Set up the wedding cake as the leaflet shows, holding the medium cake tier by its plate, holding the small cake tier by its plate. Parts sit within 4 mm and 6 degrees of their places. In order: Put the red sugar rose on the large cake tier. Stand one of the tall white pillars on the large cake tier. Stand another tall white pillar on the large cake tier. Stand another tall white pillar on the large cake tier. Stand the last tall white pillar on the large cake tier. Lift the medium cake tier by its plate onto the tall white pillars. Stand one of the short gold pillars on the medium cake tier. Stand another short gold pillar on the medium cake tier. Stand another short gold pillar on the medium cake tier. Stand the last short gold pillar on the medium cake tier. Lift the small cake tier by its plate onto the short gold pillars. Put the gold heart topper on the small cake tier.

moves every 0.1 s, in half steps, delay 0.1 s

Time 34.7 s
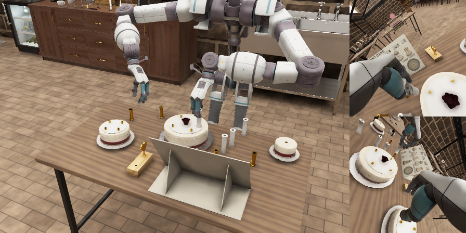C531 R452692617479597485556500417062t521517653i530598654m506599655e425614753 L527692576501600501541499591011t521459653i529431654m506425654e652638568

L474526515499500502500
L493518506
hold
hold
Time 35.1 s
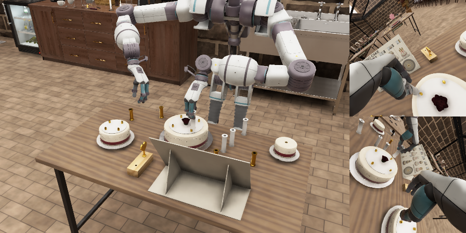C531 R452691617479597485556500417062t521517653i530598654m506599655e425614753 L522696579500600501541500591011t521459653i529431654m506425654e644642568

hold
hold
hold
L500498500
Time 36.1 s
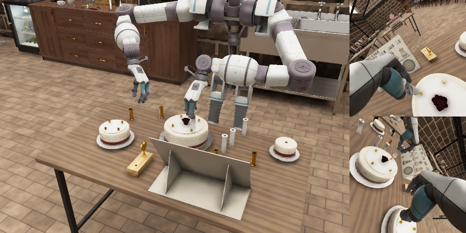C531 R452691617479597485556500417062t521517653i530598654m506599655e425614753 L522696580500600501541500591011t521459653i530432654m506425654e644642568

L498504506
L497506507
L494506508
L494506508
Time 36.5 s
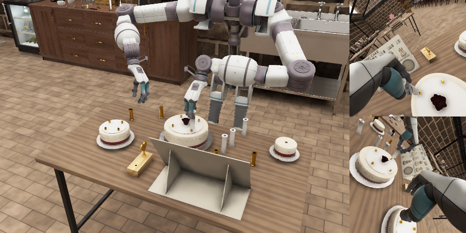C531 R452691617479597485556500417062t521517653i530598654m506599655e425614753 L522696580500600501541500591011t521459653i530432654m506425654e643643569

L497506507
L497508507
L497508507
L497508507
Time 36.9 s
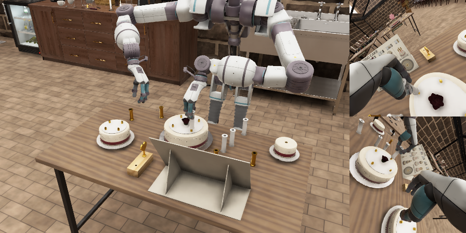C531 R452691617479597485556500417062t521517653i530598654m506599655e425614753 L521698582500600501541500591011t521459653i530432654m506425654e642644569

L498508506
L499510502
L500512500
L500510500
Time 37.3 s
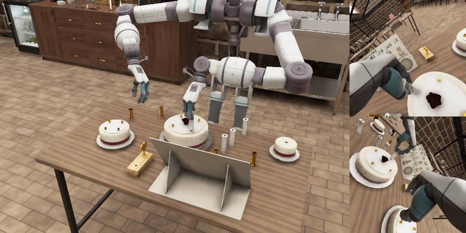C531 R452691617479597485556500417062t521517653i530598654m506599655e425614753 L520699583500600501541500591011t521459653i530432654m506425654e641645570

L500510500
L500510500
L500512500e498498499
L500510500
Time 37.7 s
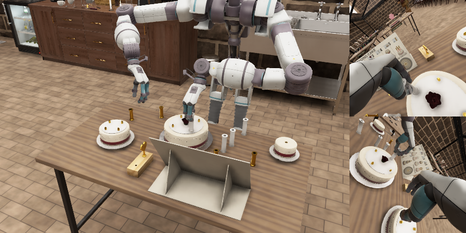C531 R452691617479597485556500417062t521517653i530598654m506599655e425614753 L520702583500600501541499591011t521459653i530432654m506425654e641646570

L500508500
L500510500
L500512500
L500498500
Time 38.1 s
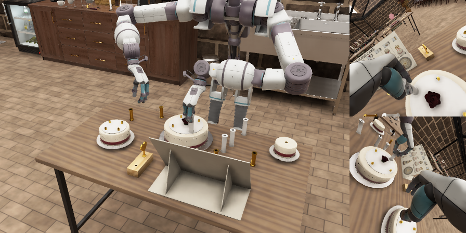C531 R452691617479597485556500417062t521517653i530598654m506599655e425614753 L520704583500600500541500591011t521460653i530432654m506425654e641646570

Li500503499m500507497
hold
hold
hold
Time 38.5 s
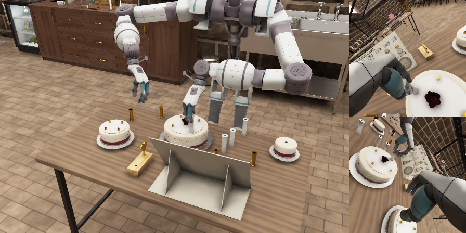C531 R452691617479597485556500417062t521517653i530598654m506599655e425614753 L520703583500600501541500591011t521460653i530432654m506425654e641646570

hold
L500500500t500493498i500502499m501505498
Lt500498500i500501500m500501500
Lt500501500i500499500m500499500
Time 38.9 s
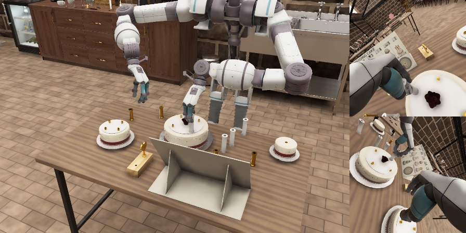C531 R452691617479597485556500417062t521517653i530598654m506599655e425614753 L520703583500600501541500591011t521460653i530432654m506425654e641646570

hold
Lt500501500i500499500m500499500
Li500498500m500499500
Lt500504500i500495500m500496500
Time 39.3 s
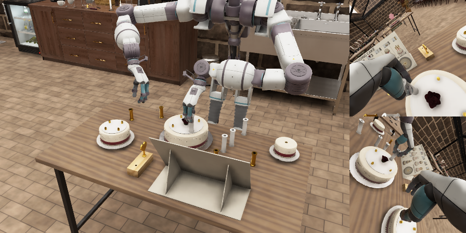C531 R452691617479597485556500417062t521517653i530598654m506599655e425614753 L520703583500600501541500591014t521462653i530430654m505424654e641646570

Lt500508500i500488500m500491500
Lt500511500i500485500m500489500
Lt500511500i500484500m500489500
Lt500511500i500486500m500489500
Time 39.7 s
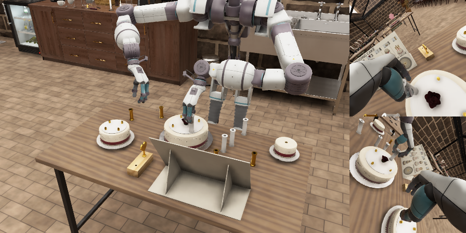C531 R452691617479597485556500417062t521517653i530598654m506599655e425614753 L520703583500600501541500591030t521468653i530420654m505416654e641646570

Lt500511500i500488500m500489500
Lt500510500i500490500m500491500
Lt500505500
hold
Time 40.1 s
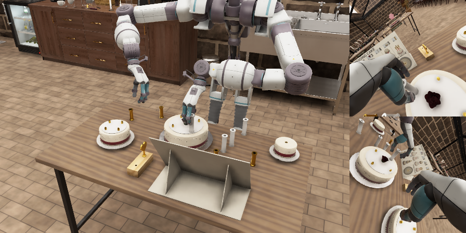C531 R452691617479597485556500417062t521517653i530598654m506599655e425614753 L520703583500600501541500591058t521481653i530404654m505402654e641646570

hold
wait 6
L500496500
L500484500
L500470500
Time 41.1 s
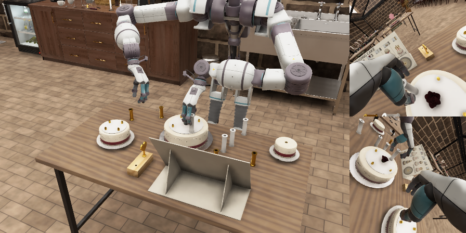C531 R452691617479597485556500417062t521517653i530598654m506599655e425614753 L520703583500600501541500591062t521483653i530401654m505400654e641646570

L501458498
L505446498e500470489
L513428495e508458486
L522410488e518450484
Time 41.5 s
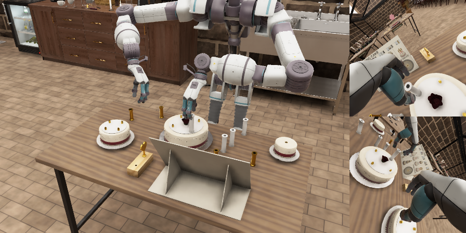C531 R452691617479597485556500417062t521517653i530598654m506599655e425614753 L521695583500600500541500591062t521483653i530401654m505400654e641643569

L537404479e535448484
L550408473e550448488
L561412467e564448492
L568418466e572448498
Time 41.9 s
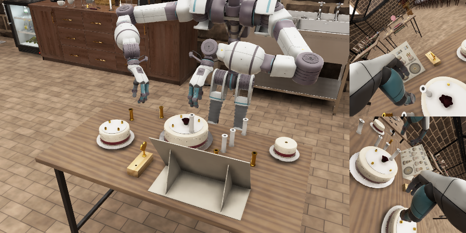C531 R452691617479597485556500417062t521517653i530598654m506599655e425614753 L529674578499600500541500591062t521483653i530401654m505400654e648632566

L571424465
L570422462
L570420462
L570422462
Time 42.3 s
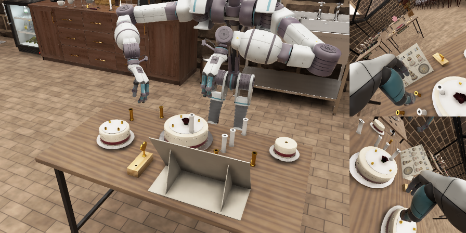C531 R452691617479597485556500417062t521517653i530598654m506599655e425614753 L544658571499600500541500591062t521483653i530401654m505400654e664622566

L570422462e575448518
L572422463
L572420463
L569424464
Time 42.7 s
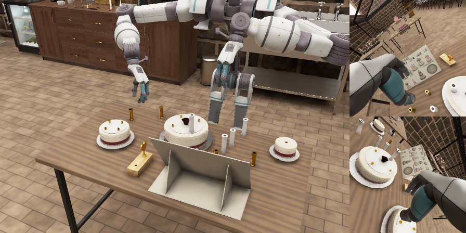C531 R452691617479597485556500417062t521517653i530598654m506599655e425614753 L559641563500600500541500591062t521483653i530401654m505400654e680612570

L565428464
L559436468
L547450476
L531466483
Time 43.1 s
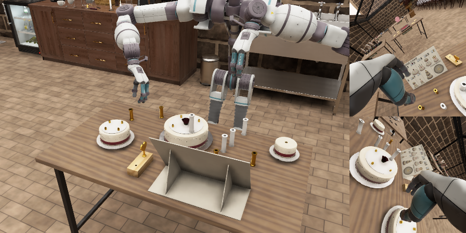C531 R452691617479597485556500417062t521517653i530598654m506599655e425614753 L572627556500600500541500591062t521483653i530401654m505400654e693606575

L515484491
hold
L498500499
hold
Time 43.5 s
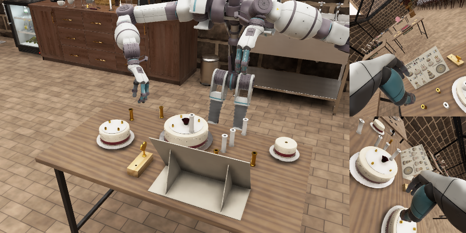C531 R452691617479597485556500417062t521517653i530598654m506599655e425614753 L575624554500600500541500591062t521483653i530401654m505400654e696604577

hold
B499498501
B498495502
B498492504
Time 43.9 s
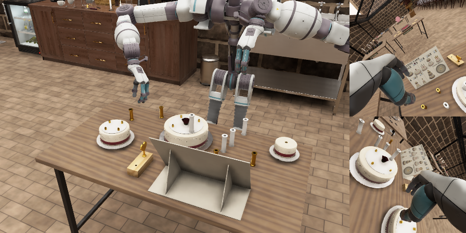C531 R452691617479597485556500417062t521517653i530598654m506599655e425614753 L575624554500600500541500591062t521483653i530401654m505400654e696604577

B497489506
B496486508
B495483509
B494480510
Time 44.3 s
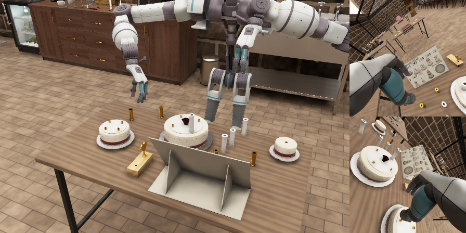C531 R450691617479597485557500418062t521517653i530598654m506599655e421614754 L574624557500600500540500592062t521483653i530401654m505400654e695604582

B493477511
B492475513
B491473514
B491470516
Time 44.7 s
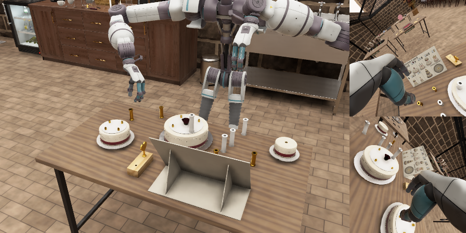C531 R445691620479597484560500420062t521517653i530598654m506599655e412614755 L571624564500600500536500593062t521483653i530401654m505400654e692604591

B491468517
B490466518
B489465518
B489463519
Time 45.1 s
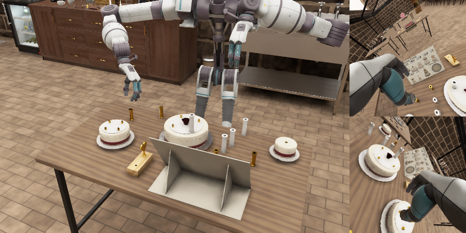C531 R440691622480597483564500423062t521517653i530598654m506599655e400614755 L568624573500600500532500595062t521483653i530401654m505400654e687604606

B489461520
B488460520
B488460521
B488459521
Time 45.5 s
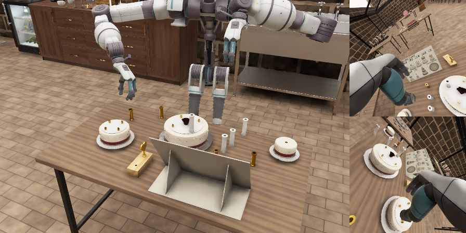C531 R432691625481597482568500427062t521517653i530598654m506599655e386614755 L563624583500600500526500597062t521483653i530401654m505400654e681604622

B488458522
B487458522
B487458522
B487458521
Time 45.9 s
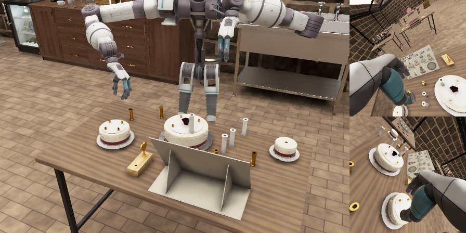C531 R425691627482597481572500431062t521517653i530598654m506599655e370614754 L559624592500600500521500598062t521483653i530401654m505400654e673604640

B488459521
B488460521
B489461521
B489462520
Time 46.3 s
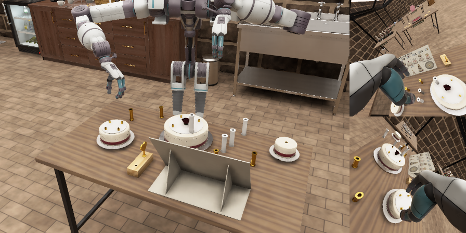C531 R416691629484597480577500436062t521517653i530598654m506599655e354614753 L552624604500600500514500599062t521483653i530401654m505400654e663604657

B489463519
B489464518
B490466517
B490469516
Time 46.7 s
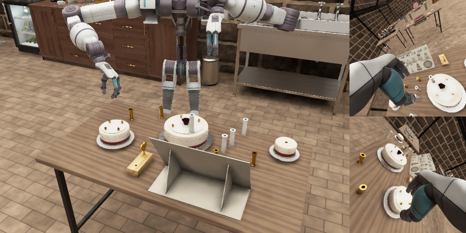C531 R409691630485597479580500440062t521517653i530598654m506599655e340614750 L546624613500600500508500600062t521483653i530401654m505400654e654604672

B491471515
B492473514
B493475513
B493478512
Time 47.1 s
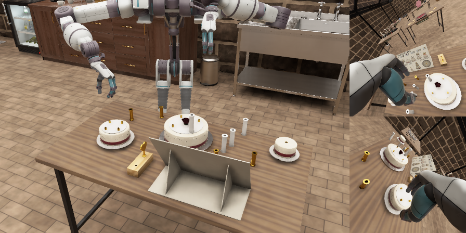C531 R404691631486597478583500444062t521517653i530598654m506599655e329614748 L541624619500600500504500600062t521483653i530401654m505400654e646604684

B494481510
B495484508
B496487507
B497490506
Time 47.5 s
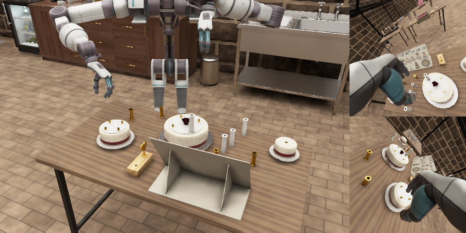C531 R400691631486597478584500446062t521517653i530598654m506599655e321614746 L537624623500600500501500600062t521483653i530401654m505400654e640604691

B498493504
B499495502
hold
hold
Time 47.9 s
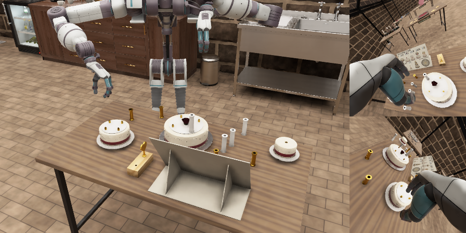C531 R399691631487597478585500447062t521517653i530598654m506599655e319614745 L536624624500600500500500600062t521483653i530401654m505400654e638604694

hold
L507516488t500497500i500501500m500501500
L515534474500498500500t500494500i500504500m500504500
L522556457i500505500m500505500
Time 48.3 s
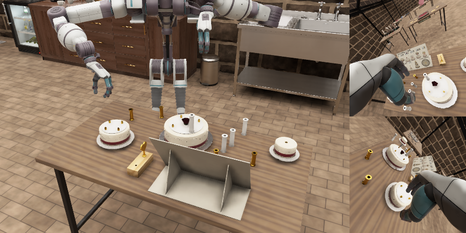C531 R399691631487597478585500447062t521517653i530598654m506599655e318614745 L537626623500600500500500600060t521482653i530401654m505401654e638604695

L529568447500496500500m500505500
L532580438i500500501m501500500
L535584437498496499500t501495499i500502500m500501500
L535586437498496499500t500499500i500502500m500501500e503526508
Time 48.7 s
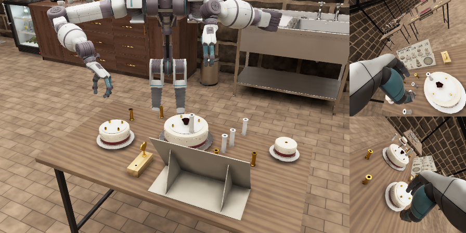C531 R399691631487597478585500447062t521517653i530598654m506599655e318614745 L542640612500600501498499600052t521477653i530405655m506405654e639610696

L535586437t500497500m500502500
L534586434497496501500t500502500m500501500
L534586434497496501500m500501500
L534586434498496499500t500502500
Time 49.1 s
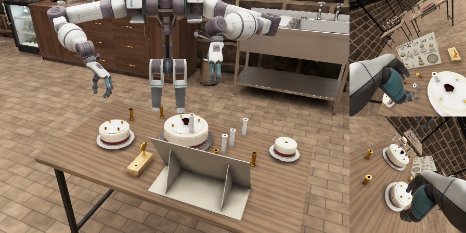C531 R399691631486597478585500447062t521517653i530598654m506599655e318614745 L550658598500600501495499600048t521476653i530407654m506406654e638616697

L536584435498496499500e487526490
L534586434498496499500e485526489
L534584434497496501500e484528487
L532590440497496501500e480534485
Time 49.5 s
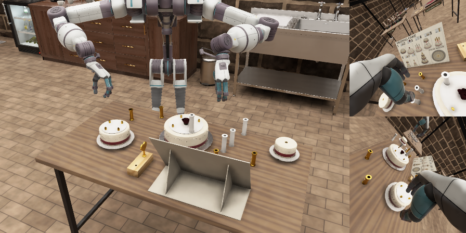C531 R399691631486597478585500447062t521517653i530598654m506599655e318614745 L557675584500600501492499600049t521477653i530407654m506407654e636622695

L529594445498496499500e478536484
L524596452498496499500e478536486
L517602464e477540488
L511604479498496499500e479542493
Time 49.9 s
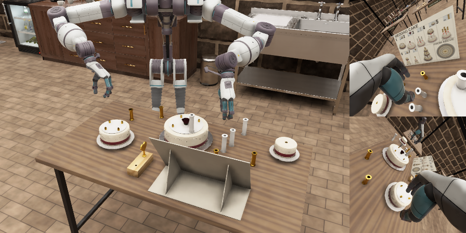C531 R399691631486597478585500447062t521517653i530598654m506599655e318614745 L562695573500600501490499599049t521477653i530407654m506407654e631629691

L505594487e482538497
L502576494e487530499
L500556500
L498528499
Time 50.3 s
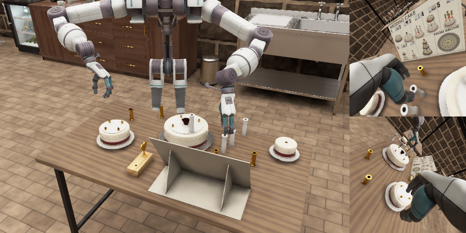C531 R399691631486597478585500447062t521517653i530598654m506599655e318614745 L564713571500600501488499599049t521477653i530407654m506407654e627636690

hold
L500500500
hold
hold
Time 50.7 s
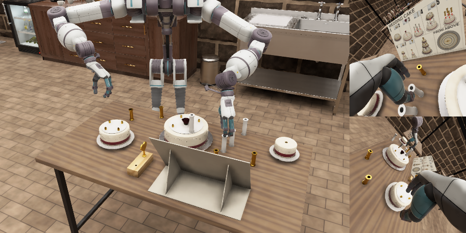C531 R399691631487597478585500447062t521517653i530598654m506599655e318614745 L564715571500600500488500599049t521477653i530407654m506407654e626638690

hold
L501516503t500497500i500502500m500503500
L502534505t500495500i500504500m500505500
L502552505
L501554503t500496500i500504500m500505500
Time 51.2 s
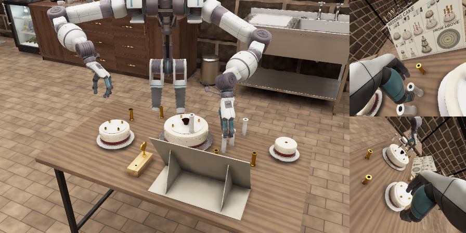C531 R399691631487597478585500447062t521517653i530598654m506599655e318614745 L564718572500600501488499599045t521475653i530409654m506409654e626640690

L500548500t500497500i500504500m500505500
L500536500t500497500
L500516500t500497500i500504500m500505500
Lt500497500i500504500m500505500
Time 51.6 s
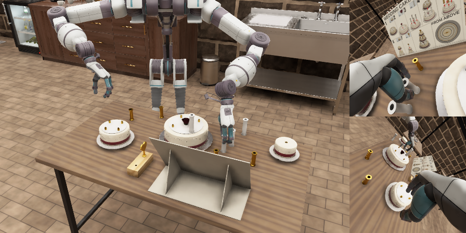C531 R399691631486597478585500447062t521517653i530598654m506599655e318614745 L564728572500600501488499599036t522471653i530414654m506415654e624644691

Lt500496500
Lt500496500i500504500m500505500
L500502500t500496500i500504500m500505500
Lt500496500
